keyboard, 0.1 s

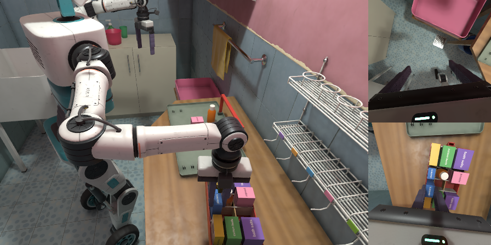R 107 571 367, 0 100 0, 100 0 -2, 25. L -220 462 1314, 0 100 0, 65 0 -76, 128. Base. Camera 687, 1 61 79, 100 -2 0

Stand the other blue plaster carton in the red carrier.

R> f12 x3
